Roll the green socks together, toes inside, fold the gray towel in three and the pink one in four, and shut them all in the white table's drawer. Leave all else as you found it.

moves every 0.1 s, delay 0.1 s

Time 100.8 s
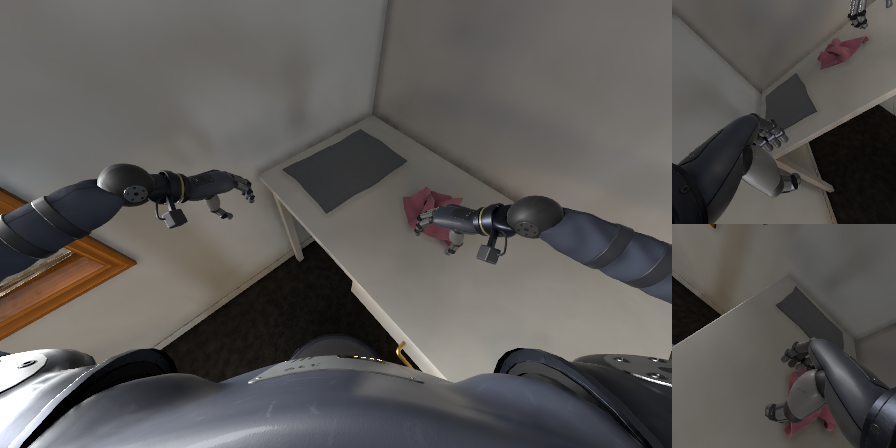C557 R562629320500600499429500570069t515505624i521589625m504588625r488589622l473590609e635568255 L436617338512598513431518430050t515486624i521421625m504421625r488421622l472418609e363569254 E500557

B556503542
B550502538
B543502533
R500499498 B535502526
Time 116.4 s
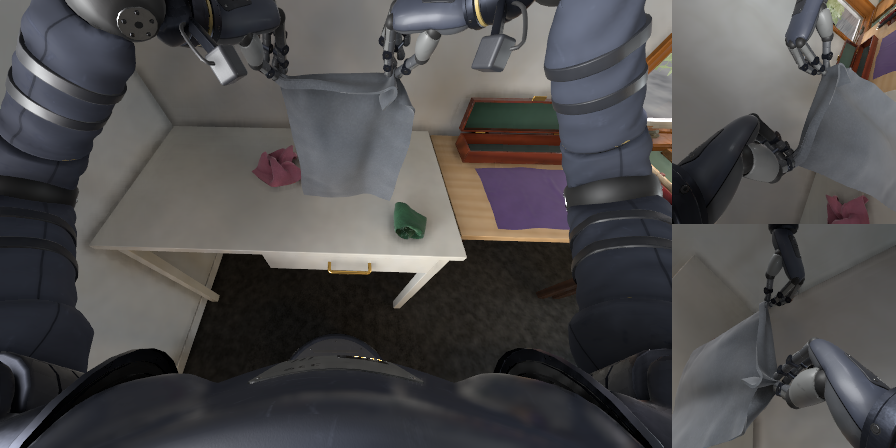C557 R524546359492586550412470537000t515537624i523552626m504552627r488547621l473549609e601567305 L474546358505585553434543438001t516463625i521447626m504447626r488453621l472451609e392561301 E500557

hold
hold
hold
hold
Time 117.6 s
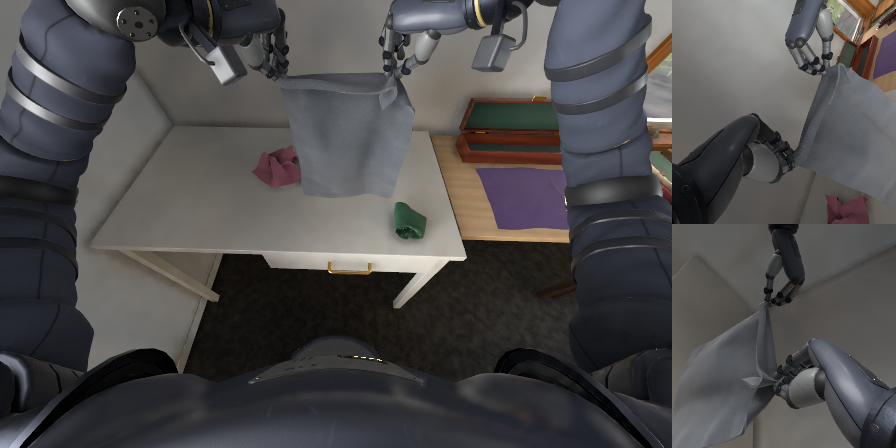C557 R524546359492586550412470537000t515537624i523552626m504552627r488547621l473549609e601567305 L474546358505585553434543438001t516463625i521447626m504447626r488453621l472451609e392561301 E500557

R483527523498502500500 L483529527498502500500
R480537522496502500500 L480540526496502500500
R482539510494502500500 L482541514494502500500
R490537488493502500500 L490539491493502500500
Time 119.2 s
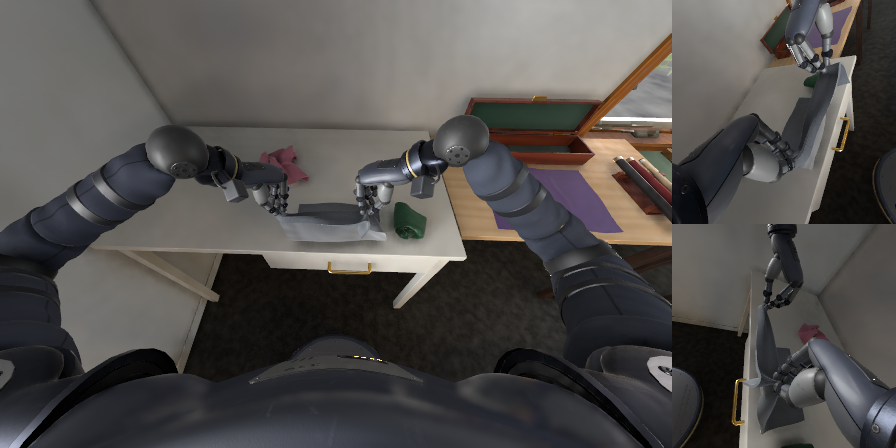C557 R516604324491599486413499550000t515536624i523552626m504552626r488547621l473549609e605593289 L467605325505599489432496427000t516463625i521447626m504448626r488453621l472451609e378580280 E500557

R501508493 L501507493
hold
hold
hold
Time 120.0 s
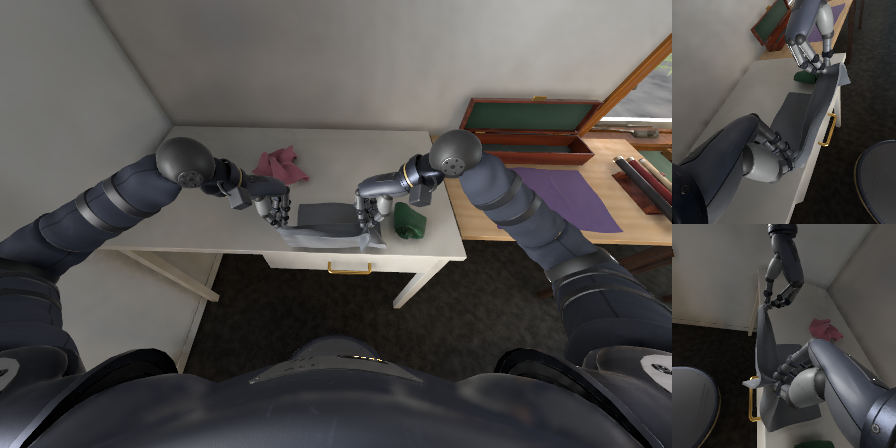C557 R516608321491598480413502550000t515536624i523552626m504552626r488547621l473549609e606595287 L467609322505598483432491428000t516463625i521448626m504448625r488453621l472451609e378582279 E500557

hold
hold
R501501503 L501501503e500497502
R504506520502499500500 L504506519502500500500
R507512539504499500500 L508512537504499500500
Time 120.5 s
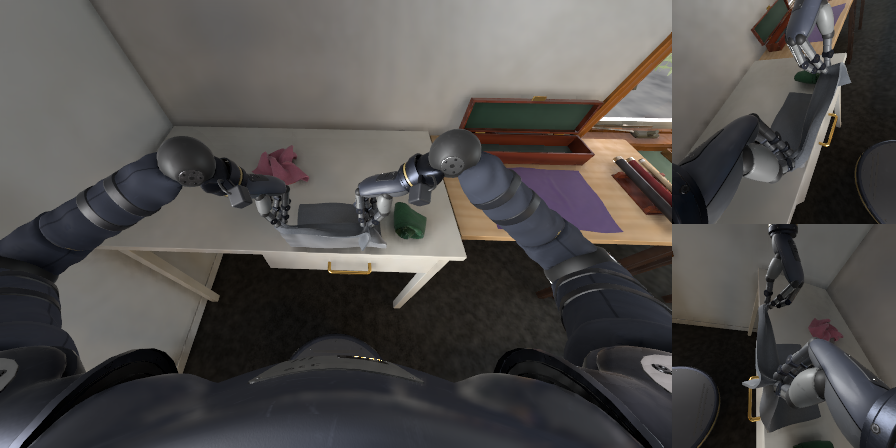C557 R517609325491598481413502550000t515536624i523552626m504552626r488547621l473549609e606595287 L467610326505599484432492427000t516463625i521448626m504448625r488453621l472451609e379582281 E500557

R509516550505499500500 L510516547505498500500
R509517551506499500500 L509516549506498500500
R508517549506499500500 L507517547506499500500
R506518548506499500500 L505518545506499500500
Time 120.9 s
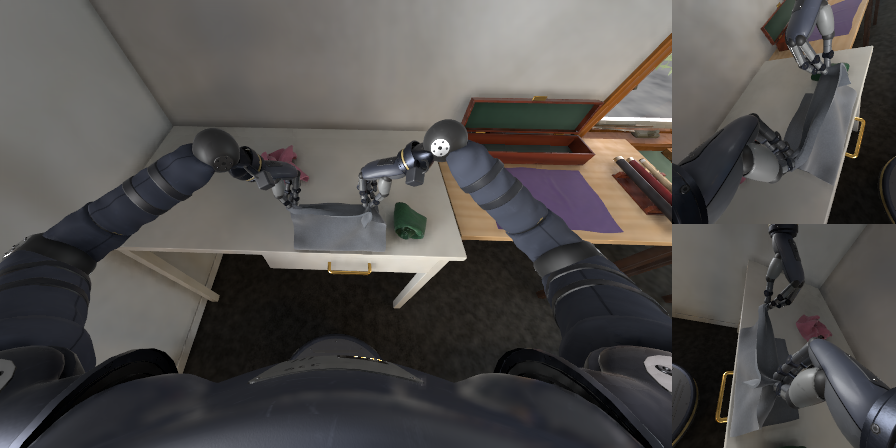C557 R520615343492599487412499548000t515536624i523552626m504552626r488547621l473549609e603595289 L471616343506599490433496426000t516463625i521448626m504448626r488453621l472451609e386585286 E500557

R504520548506499500500 L503519546506499500500
R503522548507500500500 L502520547506500500500
R501523548507500500500 L501522547507500500500
R500523547506500500500 L500522546507500500500
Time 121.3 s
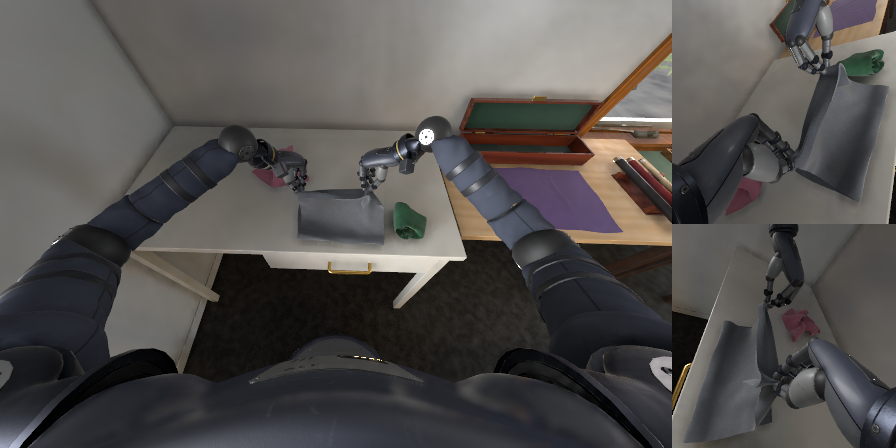C557 R522626367491600496412494547000t515536624i523552626m504552626r488547621l473549609e593596296 L472626366505600499433503425000t516463625i521447626m504448626r488453621l472451609e397590294 E500557

R500523547506501500500 L499521546507500500500
R500522544506501499500 L499520543506500500500
R500513528505500499500 L499513527504500500500
hold
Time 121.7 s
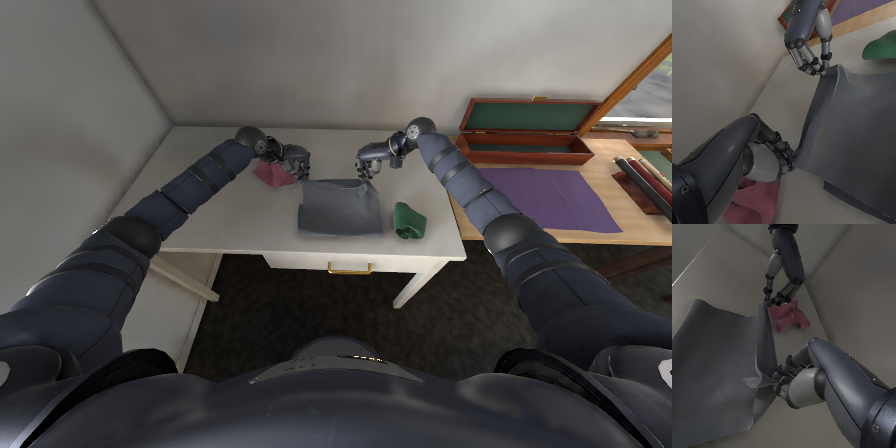C557 R522634384492600503412492547000t515536624i523552626m504552627r488547621l473549609e582594302 L472634383505600506433508426000t516463625i521447626m504448626r488453621l472451609e406592299 E500557

hold
L500498498
hold
R500501501
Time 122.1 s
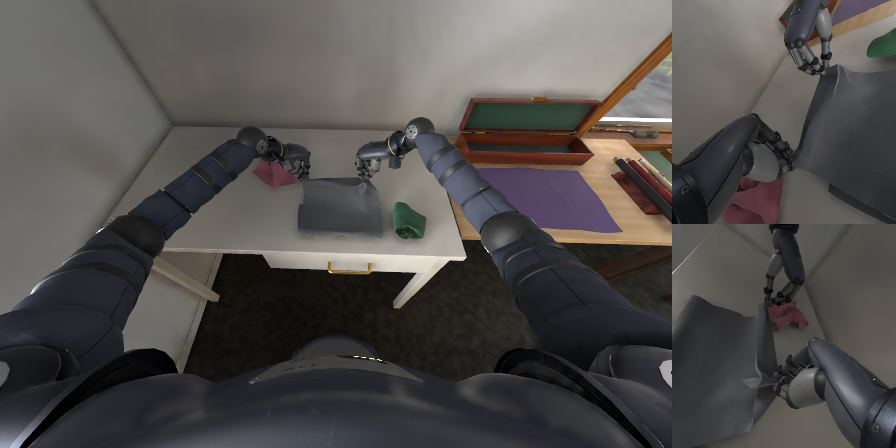C557 R522634384492600504412491546000t515536624i523552626m504552627r488547621l473549609e582595303 L472634384505600507433509426000t516463625i521447626m504448626r488453621l472451609e406592299 E500557

R500501502 L500501501
R500501501 L500501501
hold
hold
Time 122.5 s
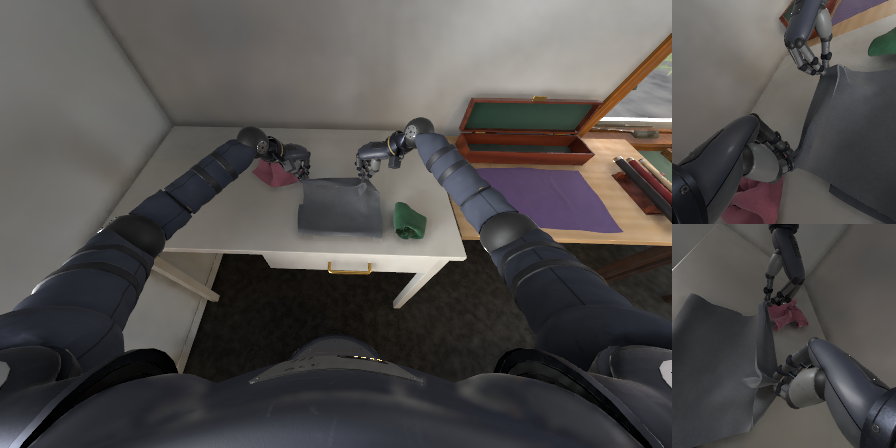C557 R522635385492600504412491547000t515536624i523552626m504552627r488547621l473549609e582595303 L472634384505600507433509426000t516463625i521447626m504448626r488453621l472451609e406592299 E500557

hold
R501507481496502500500 L502507486497501500500
R502514462492503500500 L504514471493502500500e491504492
R502516452489502500500 L504516461489502500500e489504491
R501514453486501501500 L502514459486501500500
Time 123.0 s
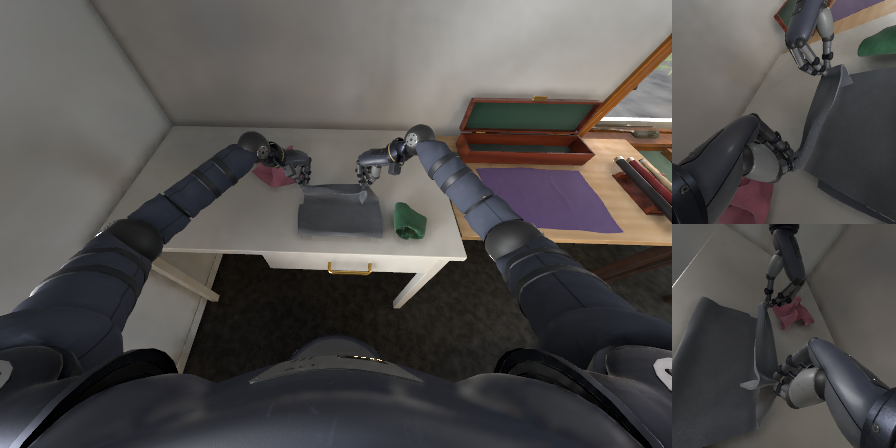C557 R522638376492600498413494549000t515536624i523552626m504552627r488547621l473549609e586598298 L473638378505600502432505427000t516463625i521447626m504448626r488453621l472451609e405593297 E500557

R499517458485500501500 L499517460485501500500
R498520465485500501500 L498521465485500500500
R499524473485500500500 L499525473485500500500
R500524480487499500500 L500525481487500501500
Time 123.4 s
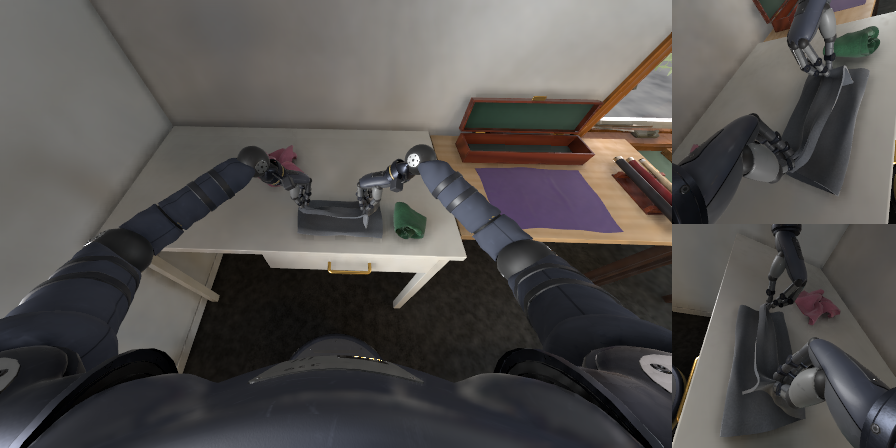C557 R522646356491597476414505550000t515536624i523552626m504552626r488547621l473549609e591604291 L473646359505597478432488428000t516463625i521448626m504448625r488453621l472451609e401596293 E500557

R500516489492500501500 L500516490492500501500
R500506497
R500501500500500500500
hold
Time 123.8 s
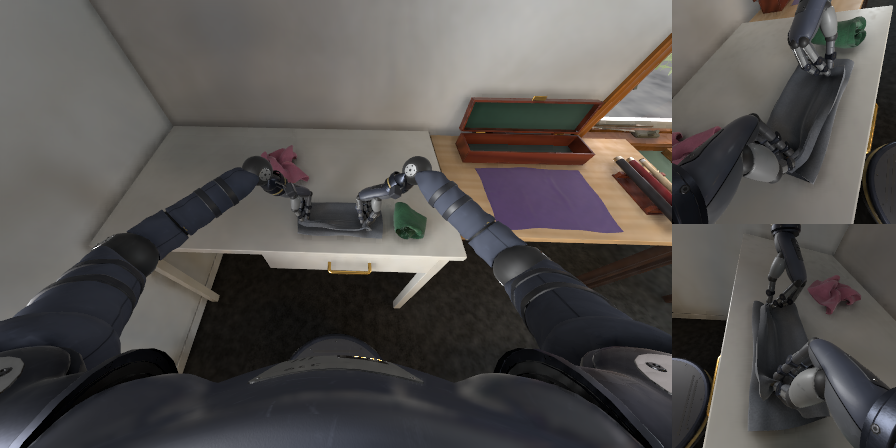C557 R522652352490594467414509549000t515536624i523552626m504552626r488547621l473549609e589605291 L473652355505595469432480430000t516463625i521448626m504449625r488453621l472451609e402597293 E500557

hold
hold
R500499500
R500499499 L500499499
hold
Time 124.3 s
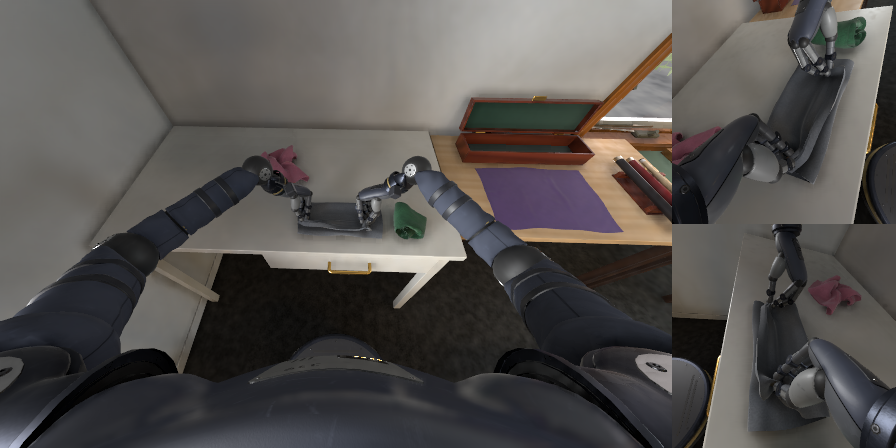C557 R522651352491594467413509549000t515536624i523552626m504552626r488547621l473549609e589605291 L473651355505595469432480430000t516463625i521448626m504449625r488453621l472451609e402597293 E500557

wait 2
R501500499t501513495i498491497m500497497r499504501l499503501 L500500499t501484495i500509497m500502499r499497501l499497501
R501499498t500497499i499508501m500511500r499513502l496514503 L499499498t499501499i501493501m500488501r499487502l497486503
R501499497t500480501i499525501m500527501r498530502l497528502 L499499498t499520500i500476501m500477501r499470502l498472502
R502499498t500473501i500531500m500528500r500533500l501528500 L499499498t499527500i499473500m501475500r500470500l501468499
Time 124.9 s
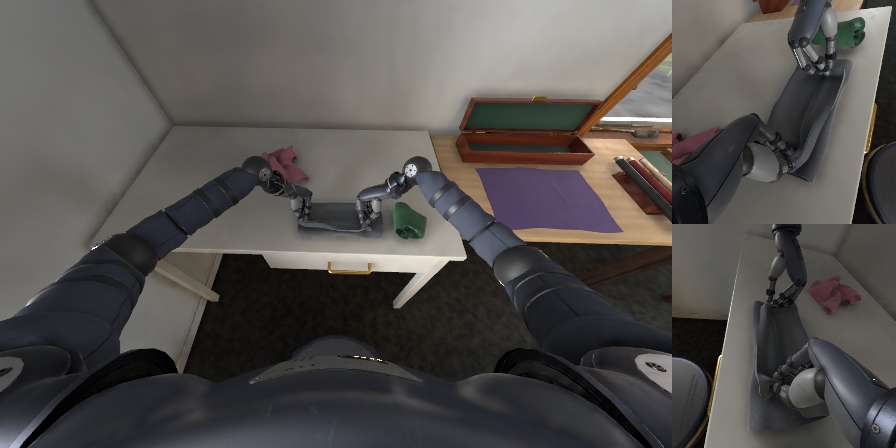C557 R522651352491594467413509549002t515536624i522552626m504554625r487551622l471553611e590605290 L473651354505595469432480430002t516463625i522446627m503446626r487449622l471446611e402597292 E500557

R502499498i499525498r501523499l503523497 L499499498t499525500i499479499r501481499
R502498498m500510498r502511498 L499498498t500513499i500487498m500487499r501490498
R501498498r501504499l501506498 L499498498t500504499r501494499l502496499
R501499498 L499499498t500501500l501498499
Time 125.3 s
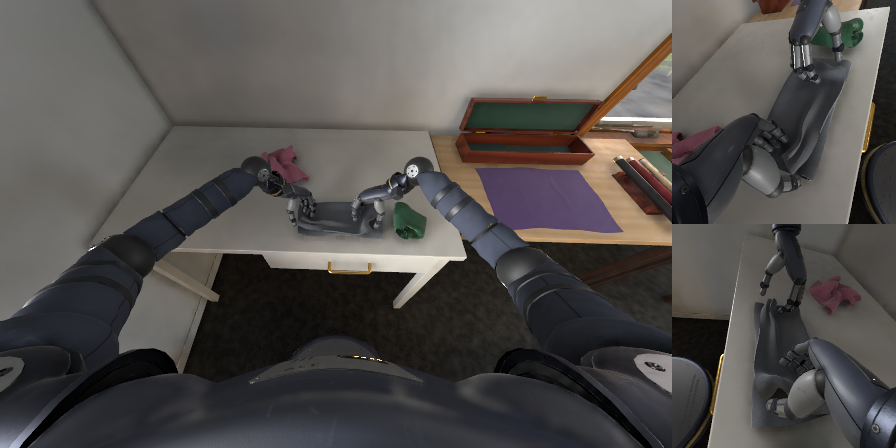C557 R523651351491594467413509549059t515510625i521583626m504583625r487584622l472585609e591605290 L472650353505595469432480430057t515490624i521418626m504418626r487419622l471415610e401597292 E500557

R501499498 L499499498m500499500
R502499498 L499499498
R501498498 L499498498
R501497497 L499497498501500500500
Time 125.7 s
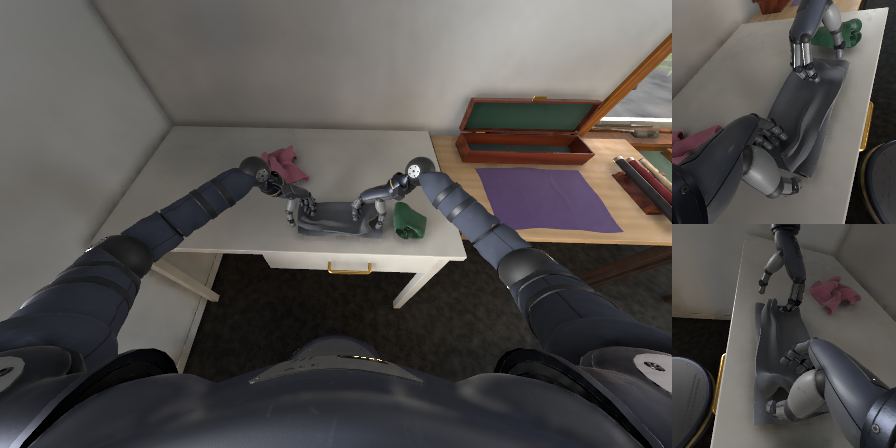C557 R524650350491594467413509549061t515509625i521584626m504585625r488585622l472586609e592605289 L472650352505595469432480430060t515491624i521415625m504415625r488416622l472413609e400597291 E500557

R501487496505500500500e511495497 L498487497505500499500
R502477495509500499500 L497477495509500499500
R501471494512500499500 L497472493511500500500
R501473494511500500500 L498474493511500500500
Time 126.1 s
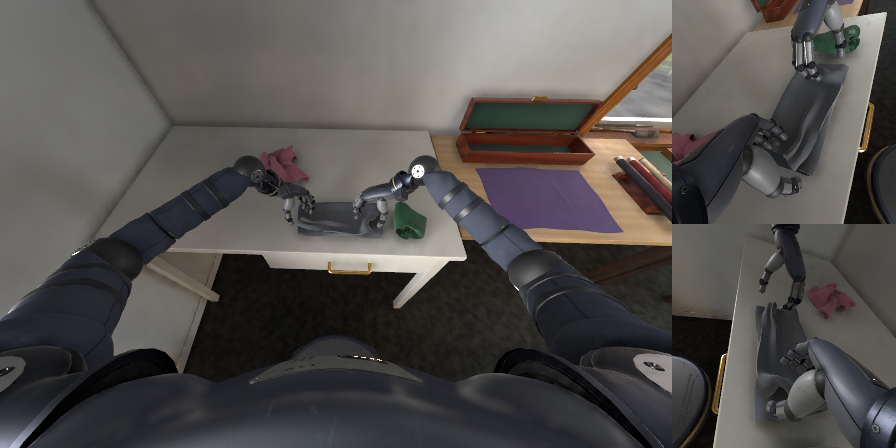C557 R524645348491596473413506550061t515509625i521584626m504585625r488585622l472586609e596603287 L471645351505597476432486428060t515491624i521415625m504416625r488416622l472413609e396596289 E500557

R501484497506500500500 L498484497507500500500
R500495500502500500500 L499495500
hold
hold
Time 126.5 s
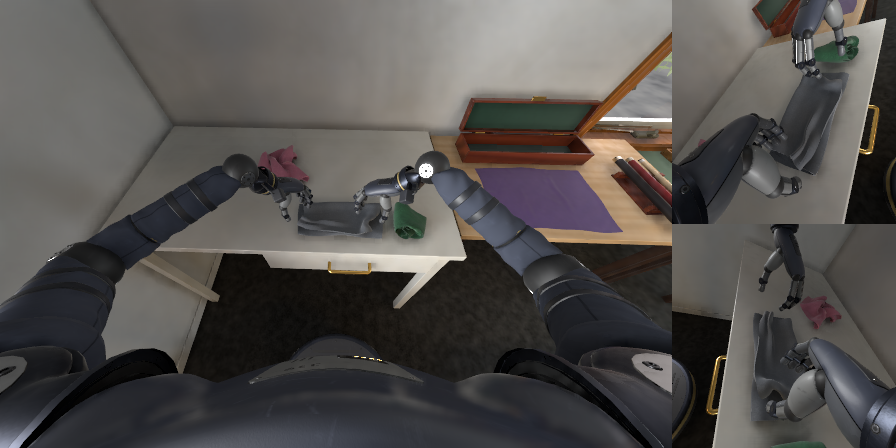C557 R524638348492598484414501550061t515509625i521584626m504585625r488585622l472586609e601602285 L470638350505599486432494427060t515491624i521415625m504416625r488416622l472413609e392594286 E500557

R511484493503501500500 L481484490504504499500
R522468485507503499500 L462467481508508499500
R527461481510504499500 L454459476509509499500
R526461481509504499500 L455460476509509499500
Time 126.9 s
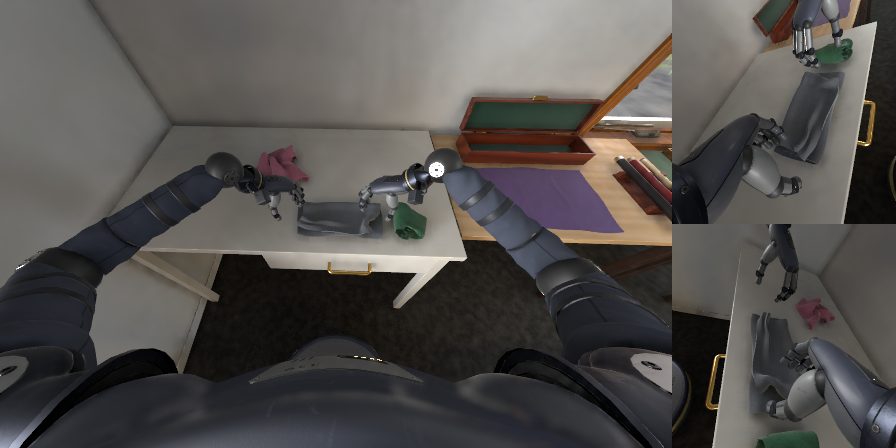C557 R529631345492599489415499552061t515509625i521584626m504585625r488585622l472586609e606599281 L462631347505600492428498431060t515491624i521415625m504416625r488416622l472413609e384589280 E500557

R526462484508504499500 L455462478509508499500
R524466486508503500500 L458465480508508499500
R515478490505502500500 L473477487
L490491495501502499500
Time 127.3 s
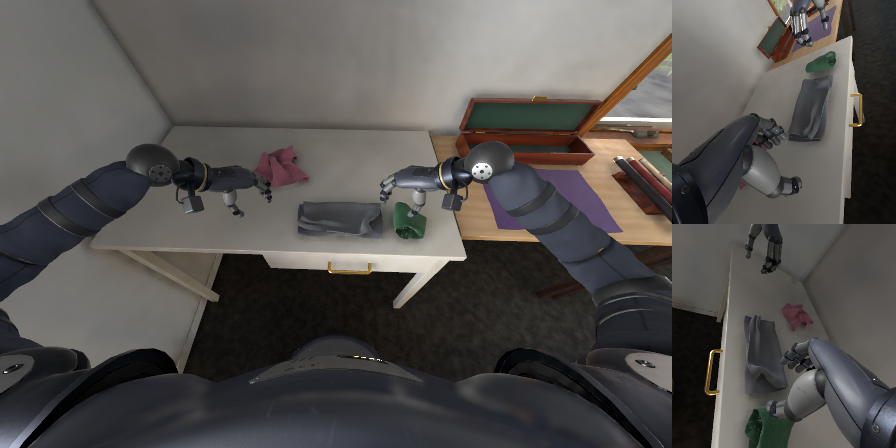C557 R541614338492600505418491556061t515509625i521584626m504585625r488585622l472586609e621590271 L442614337506600506419509441060t515491624i521415625m504416625r488416622l472413609e367573261 E500557

hold
hold
hold
hold
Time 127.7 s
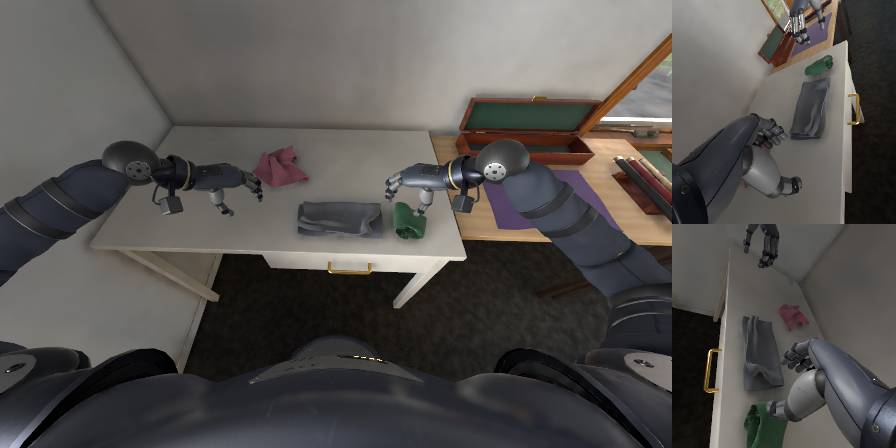C557 R541613338493600504418491557061t515509625i521584626m504585625r488585622l472586609e621590270 L441613337507600506419509442060t515491624i521415625m504416625r488416622l472413609e367573260 E500557

L500499498
R501499499
L500500499
R500500500
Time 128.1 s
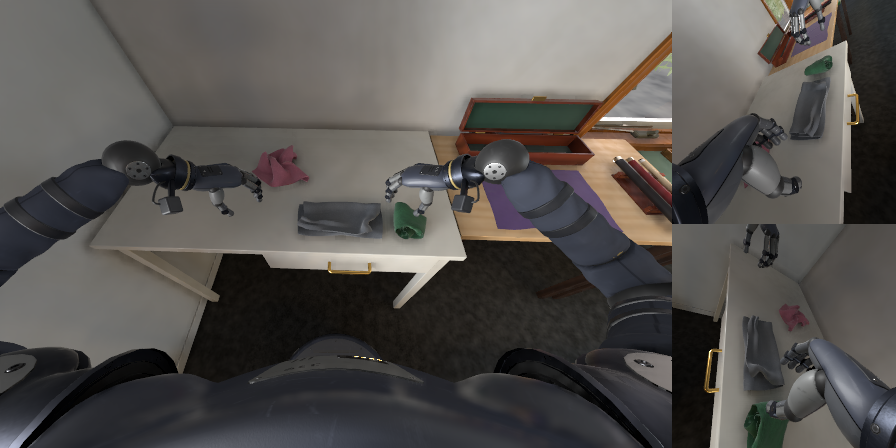C557 R542613337493600505418491557061t515509625i521584626m504585625r488585622l472586609e621590271 L441613337507600506419509442060t515491624i521415625m504416625r488416622l472413609e367572261 E500557

hold
L500500500
B503500503
B513500511
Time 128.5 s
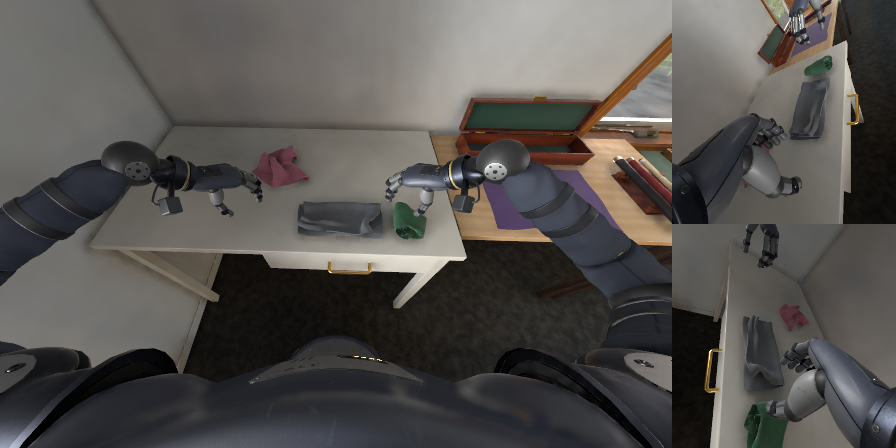C557 R542613338493600504418491557061t515509625i521584626m504585625r488585622l472586609e621590271 L441613336507600506419509442060t515491624i521415625m504416625r488416622l472413609e367572261 E500557

B526501522
B540501532
R498502505 L498503505 B550502539
L498502503 B557502546
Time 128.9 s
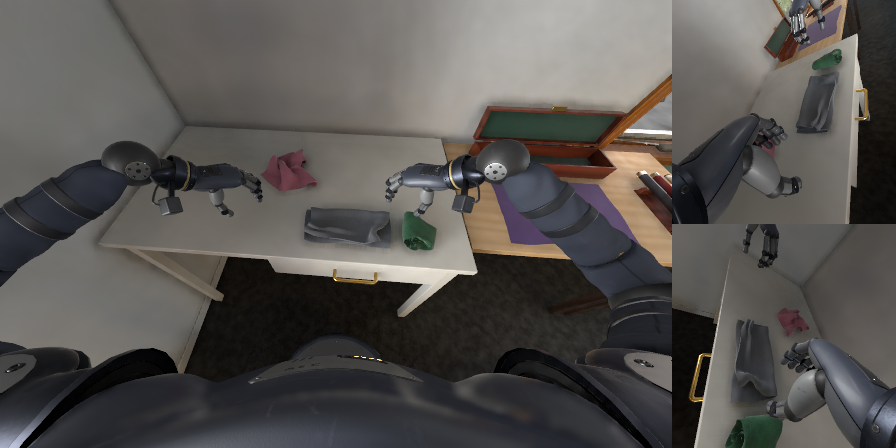C557 R542613338493600505418491557061t515509625i521584626m504585625r488585622l472586609e620590277 L441612337507600506419509442060t515491624i521415625m504416625r488416622l472413609e366572262 E500557

B561503550
B562503550
R499500500 B559503548
B552502542
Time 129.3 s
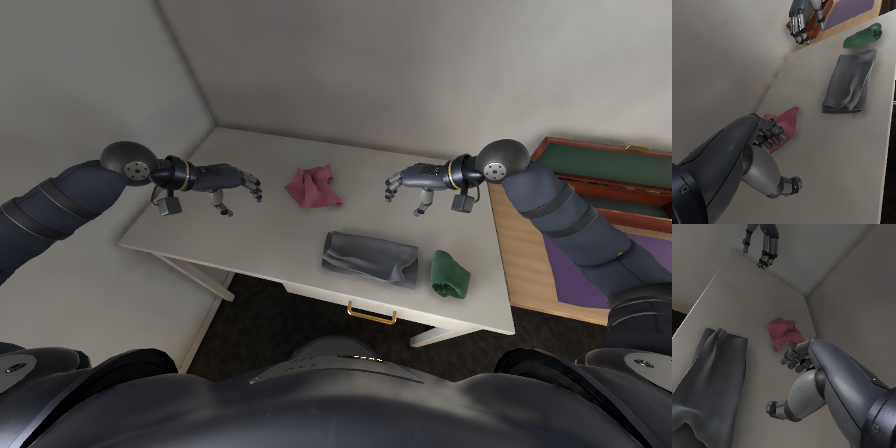C557 R541613337493600504418491557061t515509625i521584626m504585625r488585622l472586609e620590276 L441613336507600506419509442060t515491624i521415625m504416625r488416622l472413609e366572261 E500557

B542501534
B530501524
B516500514
R501498496 L501498497
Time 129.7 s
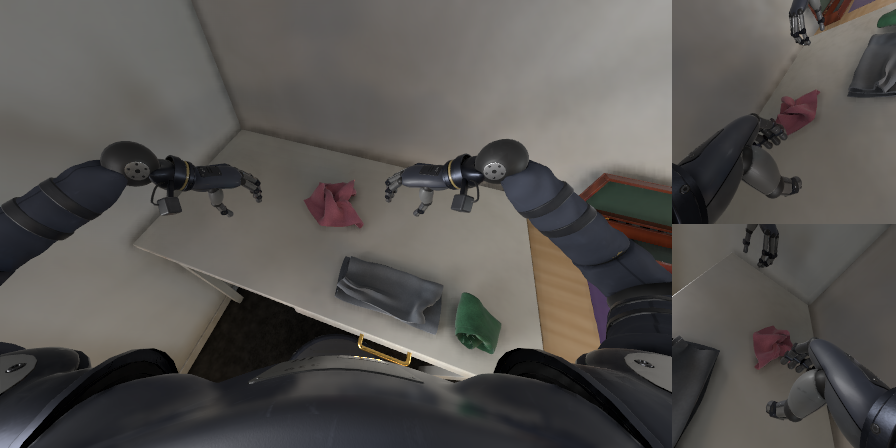C557 R541613337493600504418492557061t515509625i521584626m504585625r488585622l472586609e621590270 L441613336507600505419509442060t515491624i521415625m504416625r488416622l472413609e367572259 E500557

R502498496
hold
hold
hold
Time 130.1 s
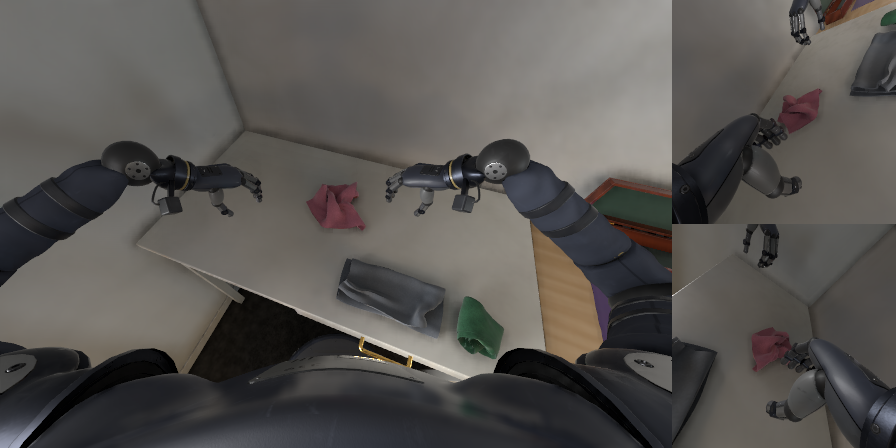C557 R542613338493600505418491557061t515509625i521584626m504585625r488585622l472586609e621590271 L441613337507600506419509442060t515491624i521415625m504416625r488416622l472413609e366572261 E500557

hold
hold
hold
hold
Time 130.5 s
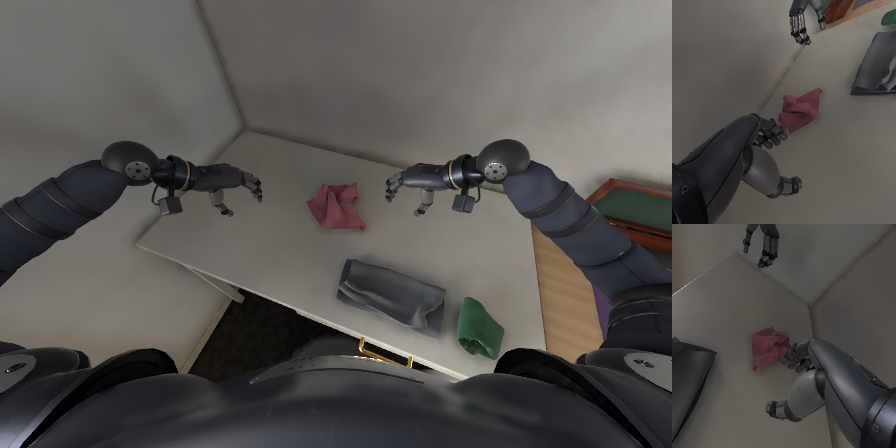C557 R542613338493600504418491557061t515509625i521584626m504585625r488585622l472586609e621590271 L441613337507600506419509442060t515491624i521415625m504416625r488416622l472413609e367572261 E500557

hold
R491512507500490500500t500505500i500496500m500495501r500495500l500493500 L514512510500509500500t500495500i500505500m500505500r500505500l500506500
R482525512500481499500 L528525519500517501500
R477531516499478499500m500495500r500495500 L535531524499521501500t500495500i500505500m500505500r500505500l500505500
